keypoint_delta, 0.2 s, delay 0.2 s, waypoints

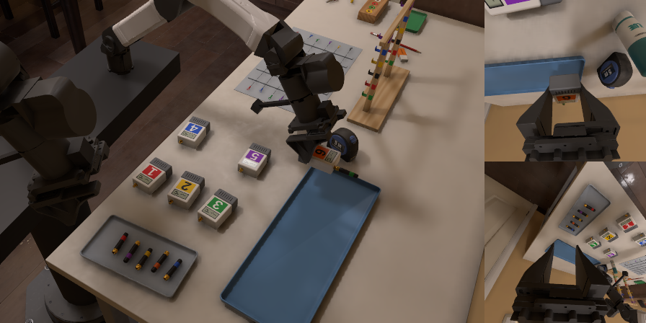R -237 580 432, 37 93 -1, -2 2 100, 40. L 180 729 718, 48 84 -27, 50 -1 86, 49. Camera 811, 3 73 68, 100 -4 0

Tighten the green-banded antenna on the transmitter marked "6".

R500500501500500504500499495 L520511492498498492502498501
